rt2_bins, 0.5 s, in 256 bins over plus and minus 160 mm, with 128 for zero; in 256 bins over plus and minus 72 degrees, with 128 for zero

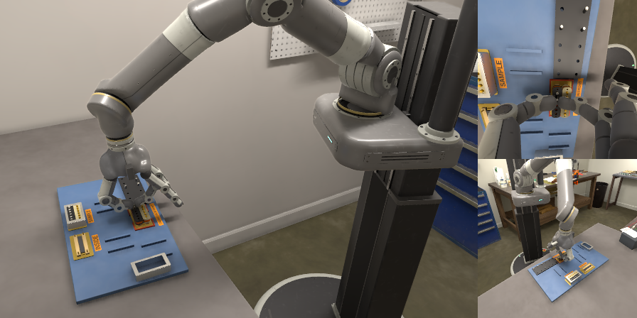R 636 86 919, -8 -3 -100, -95 -30 8, 1, tips 0 -13 156, 30 95 176, 0 11 158, -30 103 173. Base. Camera 513 966 1566, -13 -85 -51, -99 12 4

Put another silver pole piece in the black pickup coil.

0 136 99 138 129 125 128 245 128 127 129 128 151 114 128 130 129 128 143 118 128 128 128
